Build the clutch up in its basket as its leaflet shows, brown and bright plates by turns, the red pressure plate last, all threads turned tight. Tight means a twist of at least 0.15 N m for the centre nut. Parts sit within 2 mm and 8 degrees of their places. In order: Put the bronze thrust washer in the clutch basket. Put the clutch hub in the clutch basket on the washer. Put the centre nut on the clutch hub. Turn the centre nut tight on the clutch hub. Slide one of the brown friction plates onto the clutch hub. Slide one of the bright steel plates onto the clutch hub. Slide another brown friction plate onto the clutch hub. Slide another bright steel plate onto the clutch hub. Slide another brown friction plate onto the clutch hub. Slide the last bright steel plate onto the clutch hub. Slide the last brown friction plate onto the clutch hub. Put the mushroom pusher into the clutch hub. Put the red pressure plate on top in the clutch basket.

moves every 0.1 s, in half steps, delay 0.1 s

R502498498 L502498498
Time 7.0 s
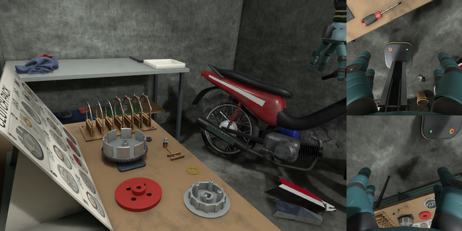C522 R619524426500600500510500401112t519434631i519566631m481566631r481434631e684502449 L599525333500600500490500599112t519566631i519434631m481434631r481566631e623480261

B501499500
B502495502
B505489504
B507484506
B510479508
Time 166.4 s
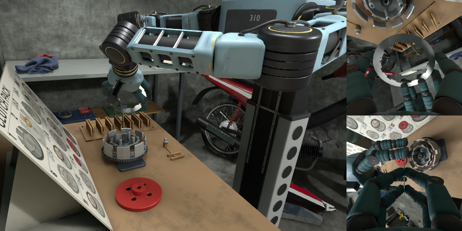C522 R471539426508571430492570570000t519494629i519505630m481505630r481494630e484502539 L472548417491571570405473515101t519558631i519441631m481441631r481559631e548507349

Lt500496502i500509503m500508503r500493503
Lt500489503i500518504m500517504r500483504
Lt500486502i500521503m500520503r500479503
Li500520503r500480503
Lm500519503
hold
Li500521503
Rt500519489m500468475
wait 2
Rt500510495i500482490m500482489r500518490
Rt500501500i500501500m500500501r500501500
Rt500498500i500502500m500502500r500498500
Rt500496500i500504500m500504500r500496500
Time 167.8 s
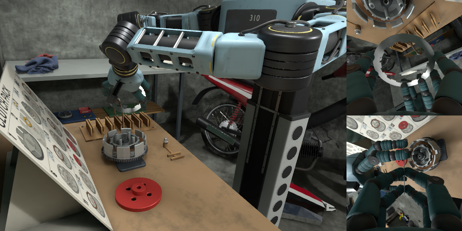C522 R471539426508571430492571570000t519492630i519508631m481508631r481492631e484502539 L472548417491571570405473515099t520557632i519442632m481442632r481558633e548507349

R502500500t500496499i500503499m500503499r500496499
Rt500497500
Rt500499500i500503500m500503500r500497500
Rt500498501r500497500
Rt500498501i500503501m500503501r500497501
Rt500498501
R502488512t500498501
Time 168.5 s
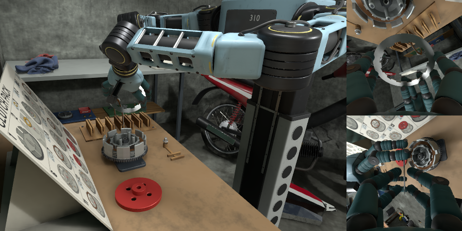C522 R471540426508571430492571570009t519487631i519513631m481513631r481487631e484503539 L472548417491571570405473515099t520558632i519442632m481442632r481558633e548507349

R499466535502504498500m500501500
R494460552509514495500 L502506498492500499500
R490474558519528489500 L501516492477500497500
R488496552528542486500 L500528488461502496500
R482514545536552483500 L500536484451502495500
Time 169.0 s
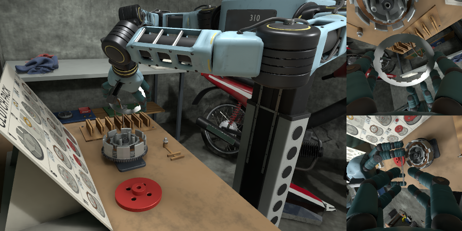C522 R469535434503575434503566575011t519486631i519514631m481514631r481486631e487500544 L472550416492577564405475518099t520558632i519442632m481442632r481558633e547505350

R482524539539556480500 L502542484447502494500
R481528537539558480500 L499542482447500494500
R481530535541560480500 L499542482445500494500t498488503i501521503m501519503r501481503
R481532535542560482500 L499542482445500496500i501521503m501519503r501481503
R481534537542560482500e472498464 L502542484445500496500i501521503m501519503r501481503
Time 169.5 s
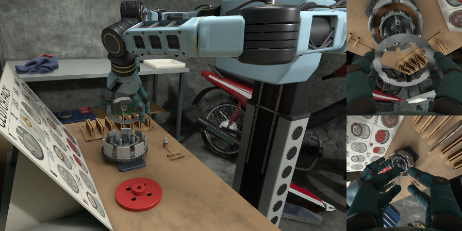C522 R465541442494590456540542581011t519486631i519514631m481514631r481486631e484499541 L471558412496594534404487525100t519558632i519442632m481442633r481558633e541498357

R479536537542560482500e472498464 L502542484445500494500i501520503m501519503r501481503
R478540540541560480500e474500463 L500546484449500496500i501520503m501519503r501481503
R476546542541560480500e474502459 L500552488459500496500i501520503m501519503r501481503
R473554549541558480500 L501546492471500498500i501520503m501519503r501481503
R471562553542558482500 L503532495i501520503m501519503r501481503
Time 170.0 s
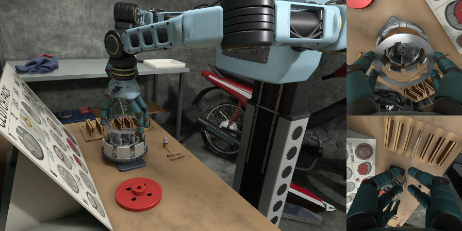C522 R459551452496599487576512563011t519486631i519514631m481514631r481486631e480499534 L471569409499600503404499527100t519558632i519442632m481442633r481558633e535496366

R475554546534550485500 Li501520503m501519503r501481503
R484538531 Li501520503m501519503r501481503
L504500499498500500500i501520503m501519503r501481503
R501506506506506499500 Li501520503m501519503r501481503
Li501520503m501519503r501481503
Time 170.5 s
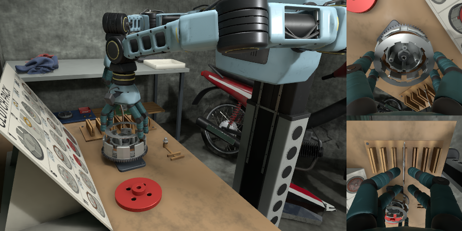C522 R456557457500600499587500549011t519486631i519514631m481514631r481486631e478501531 L471570408499600500404499528100t519558632i519442632m481442633r481558633e534496367

Li501520503m501519503r501481503
Li501521503m501519503r501481503
R502506498 L502502498i501521503m501519503r501481503
R502522498 L502506500498502502500i501520503m501519503r501481503
R501536496 L502512500499502504500i501520503m501519503r501481503
R502544498 L504518499i501520503m501519503r501481503
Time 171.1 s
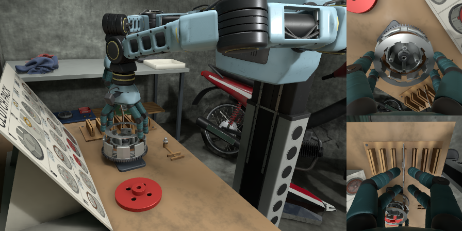C522 R456559457500600500587499549011t519486631i519514631m481514631r481486631e478502530 L471571408499600500404499528100t519558632i519442632m481442633r481558633e534497368

R502536498t500505500i500495500m500495500r500505500 L504518499i501520503m501519503r501481503
R502524500 Li501520503m501519503r501481503
Rt500505500i500495500m500495500r500505500 Li501520503m501519503r501481503
Rt500505500i500495500m500495500r500505500 Li501520503m501519503r501481503
Rt500505500i500495500m500495500r500505500 Li501520503m501519503r501481503
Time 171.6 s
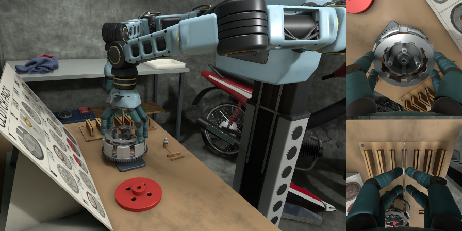C522 R456564457500600500587500549001t519492631i519509631m481509631r481491631e478503530 L471573408498600500404498528100t519558632i519442632m481442633r481558633e534498368

Rt500505498i500493497m500493497r500507497 Li501521503m501519503r501481503
Rt500513492i500479488m500480488r500520488 Li501520503m501519503r501481503
Rt500521486i500468477m500468478r500531478 Li501520503m501519503r501481503
Rt500522485i500466474m500467475r500533475 Lt500494501i501510502m501509502r501491502
Rt500522486i500467475r500532476 Lt500501500i500501500m500501500r500501500
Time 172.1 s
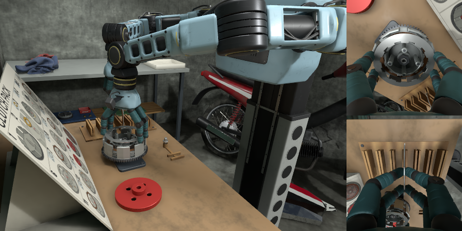C522 R456564457500600500587500549000t519494630i519506631m481506630r481494630e478503530 L471573408498600500404498528101t519559632i519441632m481442633r481559632e534498368

Rt500521487i500467476m500468476 Lt500502500i500498500m500498500r500502500
Lt500503500i500496500m500497500r500503500
hold
hold
hold
Lt500501500
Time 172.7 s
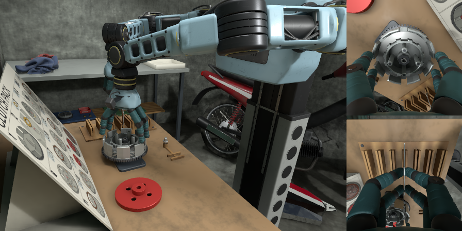C522 R456564457500600500587500549000t519494630i519506631m481506630r481494630e478503530 L471573408498600500404498528112t519564632i519436632m481437632r481564632e534498368

Lt500502500i500499500m500498500r500501500
hold
Lt500502499i500498499m500498499r500502499
Lm500498499r500502499
L504482497506500501500t500502499i500498499m500498499r500502499
L504450497514500502500
R504476499 L506424497529500502500r500501500
R504440499 L506414497543500504500m500499500r500501500
R509406491 L508414497555500504500
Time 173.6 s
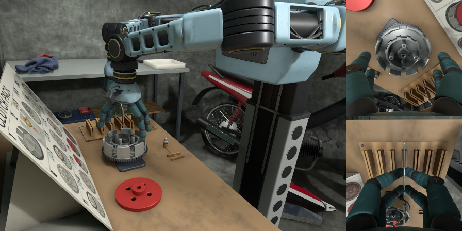C522 R456560457500600500587500549000t519494630i519506631m481506630r481494630e478502530 L471563409496599514404493528112t519566631i519435631m481435631r481566631e537495362

R517388475 L508418497563500505500
R529390451498498502500 L507420495565500504500
R542404429496492503500 L507420495568500506500
R547428420491482505500 L507422495568500506500
R544450427483472509500 L507422495568500506500
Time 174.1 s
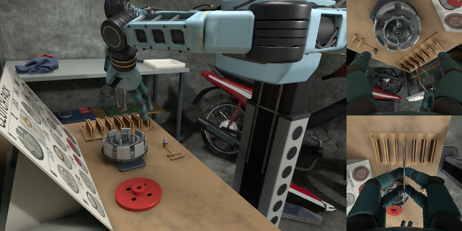C522 R461543448499600498586502552000t519494630i519506631m481506630r481494630e475498524 L472550409493587550405480522112t519566631i519435631m481434631r481566631e546499350

R538468440475462512500e495488491 L507434495557500506500
R531480451468452515500e504494514 L506456497539500502500
R524488460462446518500e513504530 L504476499e511508492
R521494465461442520500e516510542 L502490502510500501500
R516498469459440520500
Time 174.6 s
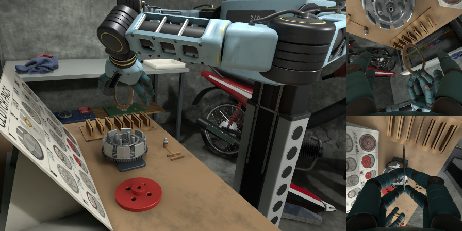C522 R466539438493597477566522572000t519494630i519506631m481506630r481494630e475497526 L473541409492571570405473516112t519566631i519435631m481434631r481566631e550503346

R516500473459440520500
R514500474459438520500
R515502476459440520500
R513502476459440520500
R511502476459440520500
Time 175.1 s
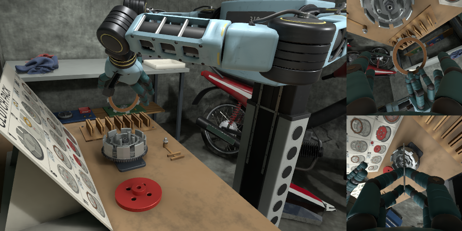C522 R469539432495587450530549582000t519494630i519506631m481506630r481494630e480500535 L473541409492571570405473516112t519566631i519435631m481434631r481566631e550504346

R511502476459440520500
R509504476459440520500
R507504481464450517500
R504502487476466514500
hold
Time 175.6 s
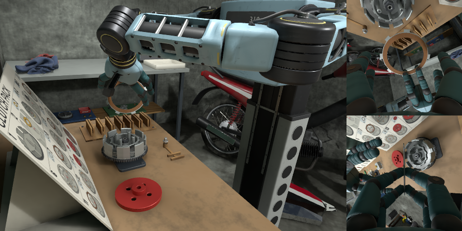C522 R471539427508572431493569572000t519494630i519506631m481506630r481494630e484503539 L473541409492571570405473516112t519566631i519435631m481434631r481566631e550504346

R502500498494494503500t500520488i500467475
hold
hold
hold
L501514518498500500500
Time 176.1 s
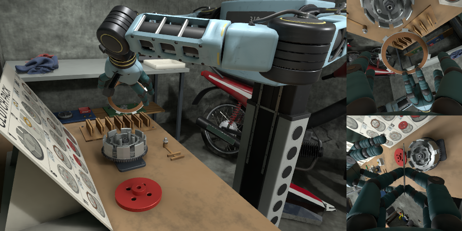C522 R470539427508571430492571570000t519494630i519506630m481506630r481494630e484503540 L473541409492571570405473516112t519566631i519435631m481434631r481566631e550504346

R504498499 L499530536
L499540547
L499540545
L501530532498500502500
hold
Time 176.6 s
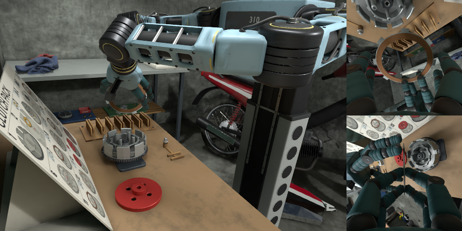C522 R470539427508571430492571570000t519494630i519506630m481506630r481494630e484503540 L472547416492571569405473517112t519566631i519435631m481434631r481566631e548506349

hold
Lt500494500i500506500m500506500r500494500
Lt500487500i500512500m500512500r500488500
Li500511500
Lt500500501i500502500m500500501r500499500
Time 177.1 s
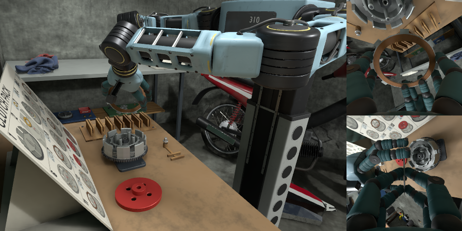C522 R471539427508571430492571570000t519494630i519506630m481506630r481494630e484503540 L472548417491572569405472517100t519558630i519442631m481441631r481558631e548506349

Lt500496502i500509503m500508503r500493503
Lt500489503i500518504m500517504r500484504
Lt500486503i500521504m500520504r500480504
Lm500519503r500480503
hold
Lt499488502
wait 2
Rt500510495i500481490m500482490r500518490
Rt500499500i500499500m500499500r500501500
Rt500498500i500502500m500502500r500498500
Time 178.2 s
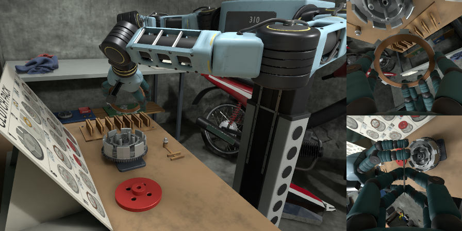C522 R471539427508571430492571570000t519492630i519508631m481508631r481492631e484503540 L472548417491572569405472517098t519557632i519443632m481443633r481558632e548506349

Rt500496500i500504500m500504500r500496500
Ri500504499m500504499r500496499
hold
Rt500498500i500503500m500502500r500497500
Rm500502501
Rt500498501r500498501
hold
R502488512i500501500m500501500
R499466535502502500500t500499500
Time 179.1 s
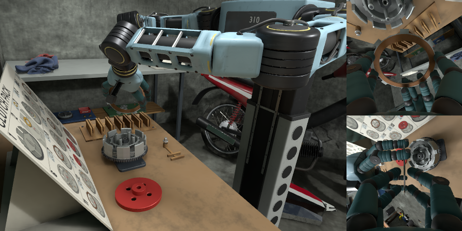C522 R471539427508571430492571570010t519487631i519513631m481513631r481486631e484503540 L472548417491572569405472517098t519557632i519443632m481443633r481558632e548506349

R496456555508512497500 L501504496492500499500
R494460566519528491500 L503516491477500497500
R494476568528544486500 L502528488461500496500
R493490562536554483500 L502536484452500493500
R492500558539558480500 L499540482447500494500
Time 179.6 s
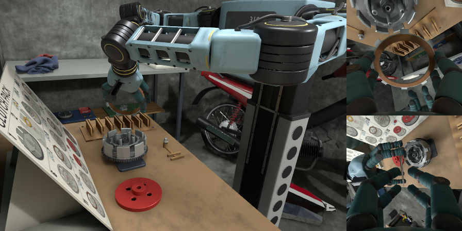C522 R469533437502577436505564577012t519486631i519514631m481514631r481486631e489499546 L472551416493579561405476520098t519557632i519443632m481443633r481558632e545503351

R490502556539560480500 L499540482447500494500
R490504554541560480500 L499540482445500494500
R490504556541560480500 L501540482445498494500
R490506556541560480500t500488500i500512500m500512500r500487500 L501542482445498494500
R490508558541560480500t500476500i500524500m500524500r500476500 L501542482445500494500
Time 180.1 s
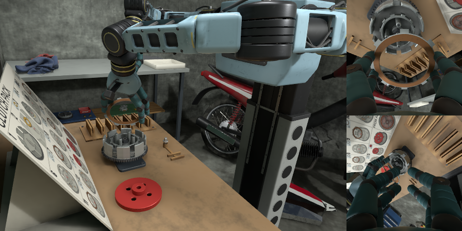C522 R467535449493591458543540581013t519485631i519514631m481514631r481486631e487498544 L471559412497595530404489526098t519557632i519443632m481443633r481558632e539496359

R489512560542560482500t500467500i500534500m500534500r500466500 L500546484451500495500
R487516565542560482500t500464500i500538500m500538500r500462500 L500550488459500496500
R486520571542560482500t500471499i500528500m500528500r500472500 L503546491471500498500
R486526579541560480500t500483499i500520499m500520499r500480499 L503530493484500498500
R488522569536552483500 L504516497
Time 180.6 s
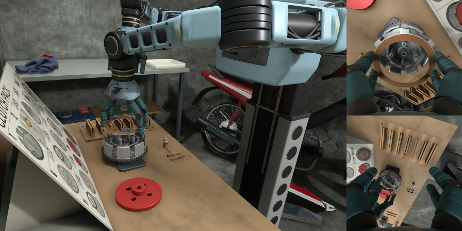C522 R464538461495599486576513564104t519438631i519558632m481559632r481441632e485498542 L471569409500600502404499527098t519557632i519443632m481443633r481558632e534496368

R493516548m500505499r500495499
R500508524
hold
hold
hold
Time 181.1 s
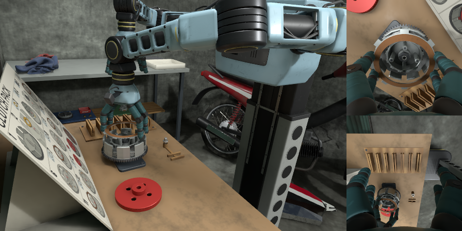C522 R462540469500600499587501550112t519434631i519566631m481566631r481434631e485498542 L471570408500600500404500527098t519557632i519443632m481443633r481558632e534496368

Li501520503m501518503r501480503
L502502500
L502508500498502500500
L502514500t498488502i501520503m501519503r501481503
L504518499i501520503m501519503r501481503
L504518499498500502500i501520503m501519503r501481503
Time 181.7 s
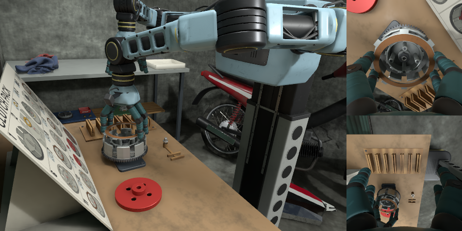C522 R463540469500600499587500550112t519434631i519566631m481566631r481434631e485498542 L471572408501600499404501528098t519557632i519442632m481442633r481557633e534497369

Li501520503m501519503r501481503
Lt500494501i501510502m501509502r501490502
Lt501500500i500501500m500501500r500500499
Lt500502500i500498500m500498500r500502500
Lt500504500i500496500m500498500r500503500
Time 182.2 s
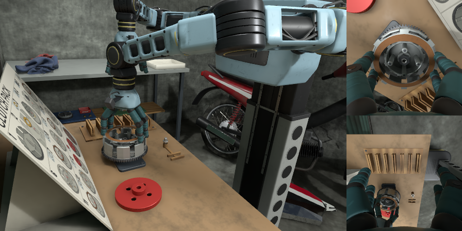C522 R463540469500600499587500550112t519434631i519566631m481566631r481434631e485498542 L471574408500600499404500528102t519559632i519441632m481441633r481559632e534498369

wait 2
Lr500501501
Lt500503500i500498500m500497500r500503500
Li500497499m500496499r500503499
Lt500503500m500496499r500503499
hold
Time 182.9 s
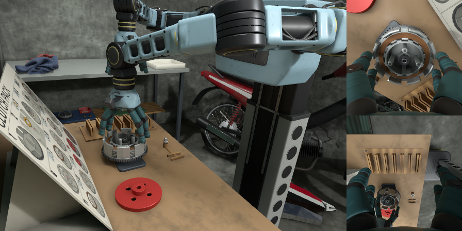C522 R463540469500600499587500550112t519434631i519566631m481566631r481434631e485498542 L471574408500600499404500528112t519566632i519435631m481435632r481565632e534498369

Lt500501499m500498499r500502499
L502484500i500499500
L502454500
L518440511502488500500t500488500i500512500m500511500r500489500
L548448535508464501500i500512500r500488500
L579466557514440502500t500489500i500510500m500511500r500489500
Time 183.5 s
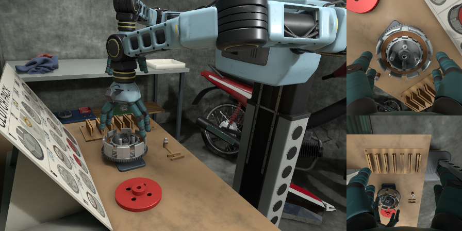C522 R462541469500600499587500550112t519434631i519566631m481566631r481434631e485498542 L473567410499600500403499523097t519556631i519443632m481442632r481558632e535494367

L600484572518422501500t500489499i500510499m500510499r500490499e522472460
L609492579520414501500t500489500i500510500m500510500r500489500
L613498582520410501500t500488500i500510500m500510500r500489500
L605514577518418499500t500488500i500511500m500511500r500488500
L588538564516432500500t500488500i500511500m500511500r500489500
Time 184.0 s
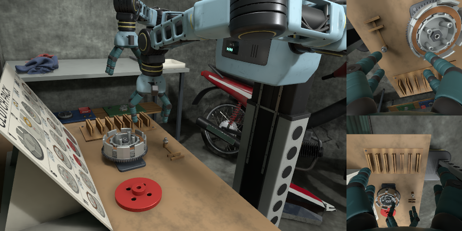C522 R463540469500600499587500550112t519434631i519566631m481566631r481434631e485498542 L493566426494599510406497465063t519537631i519458632m481458632r481540631e539489360

L561562543512454498500t500488500i500511500m500511500r500489500
L536580523508474499500t500488500i500511500m500511500r500488500
L518574511t500488500i500512500m500512500r500488500
L511552504t500495500i500512500m500512500r500487500
L506526501t500495500i500512500m500512500r500494500
